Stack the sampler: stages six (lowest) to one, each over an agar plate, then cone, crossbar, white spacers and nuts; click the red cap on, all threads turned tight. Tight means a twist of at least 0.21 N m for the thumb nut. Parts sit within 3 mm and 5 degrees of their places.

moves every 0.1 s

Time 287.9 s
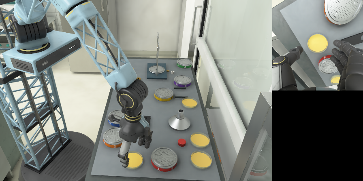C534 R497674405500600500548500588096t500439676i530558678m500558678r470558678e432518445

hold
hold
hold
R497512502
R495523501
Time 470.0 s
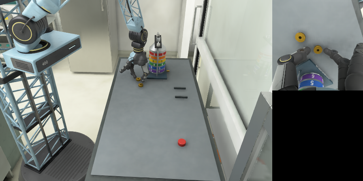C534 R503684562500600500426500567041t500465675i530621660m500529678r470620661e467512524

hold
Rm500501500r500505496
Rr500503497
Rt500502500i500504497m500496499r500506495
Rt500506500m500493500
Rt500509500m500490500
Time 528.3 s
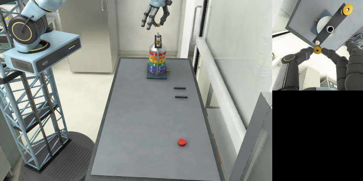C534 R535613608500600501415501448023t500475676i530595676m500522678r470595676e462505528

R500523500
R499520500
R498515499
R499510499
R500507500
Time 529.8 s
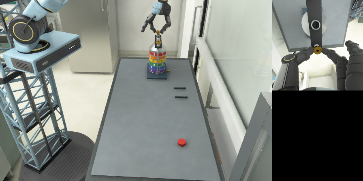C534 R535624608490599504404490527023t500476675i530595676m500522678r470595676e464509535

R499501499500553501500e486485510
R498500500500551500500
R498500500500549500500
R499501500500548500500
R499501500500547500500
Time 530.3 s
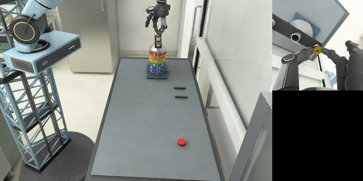C534 R535624608496599511463488592023t500476675i530595676m500522678r470595676e456501540

R499500501500546500500
R499500501500546500500
R499501501500546500500
R499500501500546499500
R499500501500545499500
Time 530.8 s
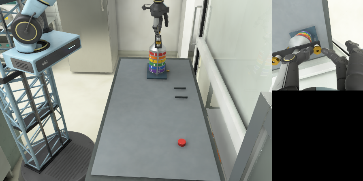C534 R535624608506599511543488589023t500475675i530595676m500522678r470595676e448495550

R500500501500544499500
R500500501499544500500e484497529
R500500501499544500500
R500500501499544499500
R500500501500544499500
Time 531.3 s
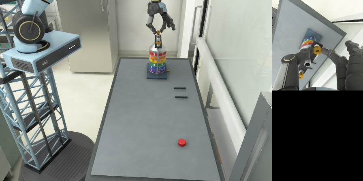C534 R535624608511599503594488532023t500475675i530595676m500522678r470595676e440494563

R501500501500544499500
R501500501499544499500
R501500501499545499500
R501500500499546499500
R501500500499546500500
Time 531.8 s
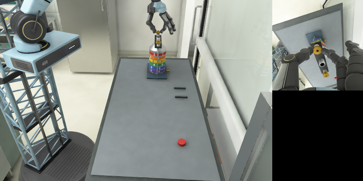C534 R535624609510599494588488454023t500475676i530595676m500522678r470595676e436497577

R501500500500547500500
R502500500500548499500
R501500500499549499500
R502500500499549500500
R502500499499550500500e501517522
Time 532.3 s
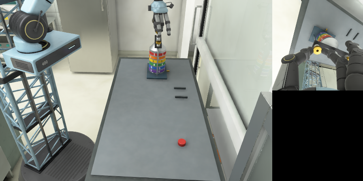C534 R535625609502599488521488403023t500475676i530595676m500522678r470595676e435503588

R501500499500550500500
R501500499500551500500
R501500499500551500500
R501500499499550500500
R500500499499548500500
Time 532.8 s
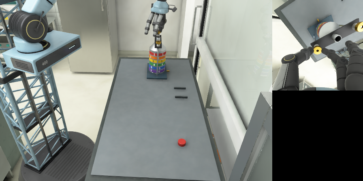C534 R535625609492599492437488424023t500475676i530595676m500522678r470595676e436511596

R500500499500542500500
R500500499500532500500
R500499499500520500500
R500499499500509500500
hold
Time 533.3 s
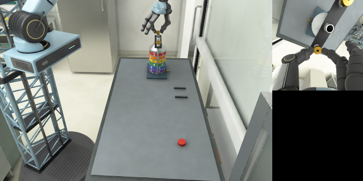C534 R535625608489599497408488464023t500476676i530595676m500522678r470595676e437513598

hold
R500500499500498500500t500505498i500499500m500491497
R500501499500495500500t500502499m500497499
R500501499500488500500t500499500i500501500m500501500
R500500499500480500500i500501500e499500500
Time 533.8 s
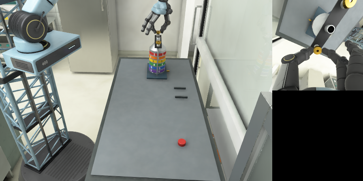C534 R535625608489599496411488456025t500475675i530595676m500523679r470595676e437513598

R499500500500466500500t500499500m500501500
R499501501500455501500t500499500
R499500501500449501500t500497500m500503500
R499500499500448500500t500494500i500509495m500505500r500510495
R499499500500449500500t500494500i500517491r500517491
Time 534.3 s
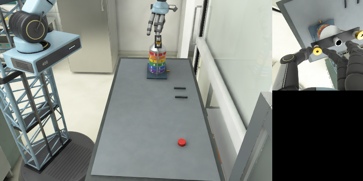C534 R535625608495599489467488406032t500471676i530597675m500527679r470596675e436509594

R498499501500450500500t500497500i500517490m500502499r500517490
R499500500500450500500i500516489r500516489
R499500500501450500500t500501500i500511491r500513490
R499499499501451500500i500510492r500510493
R499499499500452500500r500506495
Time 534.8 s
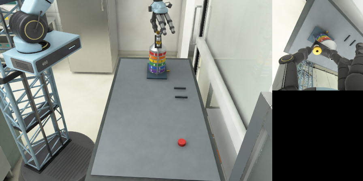C534 R535625609506599490553488416036t500469676i530621660m500528678r470621660e435501584

R499500499500452500500i500504497r500503497
R499500499500453501500r500501499
R499500499501454501500r500505496
R499500499501455501500r500505496e506491476
R499500499501456500500
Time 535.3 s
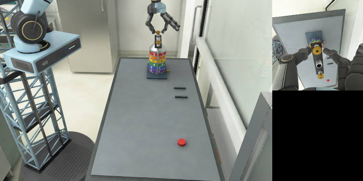C534 R535625609512599497598488484036t500469676i530625657m500528678r470624657e437495572

R499500499501456500500
R500499498501456501500
R501499498500457501500
R500500499500457500500
R500501500501456500500
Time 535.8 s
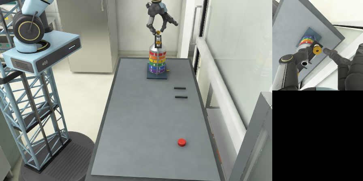C534 R535625609511599506580488559036t500469676i530625657m500528678r470623658e442494559

R500500499501456501500
R500500498501456501500
R501500499501456501500
R500500500500455501500
R501500499500454501500e517511483
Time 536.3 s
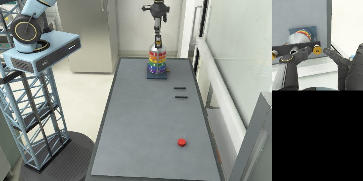C534 R535625608502599511513488598036t500469676i530625657m500528678r470623658e451497546

R501501500501453500500
R501500500501453500500
R500500499500452501500
R501500500500451501500
R501501501501450501500
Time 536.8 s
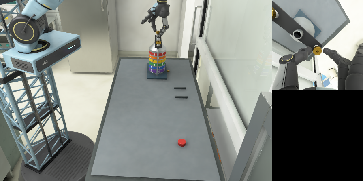C534 R535625608493599509433488574036t500469676i530625657m500528678r470623658e460504538

R500500500501450500500
R500500500500450500500
R500500501500450500500
R501500502500451501500
R500500501500452501500
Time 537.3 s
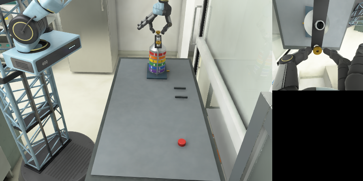C534 R535625608488599500401488493036t500469676i530625657m500528678r470623658e467512534

R499500501500459500500
R499500501500469500500
R500500500500482500500
R500500499500493500500
hold
